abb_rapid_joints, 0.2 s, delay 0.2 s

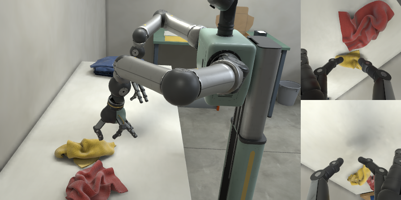R joints 107 52 -108 129 -72 -3 20, 460 -201 982, 18 10 -98, -81 58 -9, 37, tips 0 -28 145, 23 102 129, 0 26 147, -23 102 129. L joints 109 59 -108 122 -70 1 -2, 500 245 1004, 20 -16 -97, 89 45 11, 36, tips 0 28 145, 23 -102 129, 0 -26 146, -23 -103 129. Torso joints 758. Base. Camera 351 1268 1625, -1 -91 -41, -100 -2 5
T_ROB_R: MoveAbsJ [106.8,52.4,-107.8,128.5,-72.0,-3.3,20.1], vmax, fine, tool0;
T_ROB_R: g_MoveTo 36.5;
T_ROB_R: Set_thumb [0.0,-28.2,144.9];
T_ROB_R: Set_index [23.0,102.4,129.2];
T_ROB_R: Set_middle [0.0,26.1,146.7];
T_ROB_R: Set_ring [-23.0,102.5,129.1];
T_ROB_L: MoveAbsJ [109.1,59.2,-107.6,121.6,-70.3,1.4,-1.7], vmax, fine, tool0;
T_ROB_L: g_MoveTo 36.4;
T_ROB_L: Set_thumb [0.0,27.6,144.8];
T_ROB_L: Set_index [23.0,-102.0,129.4];
T_ROB_L: Set_middle [0.0,-26.5,146.4];
T_ROB_L: Set_ring [-23.0,-102.7,129.0];
Set_torso [758.4];
Set_base [0.0,0.0,0.0];

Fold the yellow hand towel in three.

T_ROB_R: MoveAbsJ [106.8,52.6,-107.8,128.6,-72.0,-3.4,20.0], vmax, fine, tool0;
T_ROB_R: g_MoveTo 36.4;
T_ROB_R: Set_thumb [0.0,-27.9,144.8];
T_ROB_R: Set_index [23.0,103.0,128.7];
T_ROB_R: Set_middle [0.0,25.7,146.8];
T_ROB_R: Set_ring [-23.0,102.3,129.4];
T_ROB_L: MoveAbsJ [109.2,59.2,-107.6,121.7,-70.3,1.4,-1.5], vmax, fine, tool0;
T_ROB_L: g_MoveTo 36.3;
T_ROB_L: Set_thumb [0.0,28.2,144.4];
T_ROB_L: Set_index [23.0,-102.3,129.2];
T_ROB_L: Set_middle [0.0,-26.7,146.2];
T_ROB_L: Set_ring [-23.0,-103.0,129.4];
Set_base [9.1,20.2,0.1];
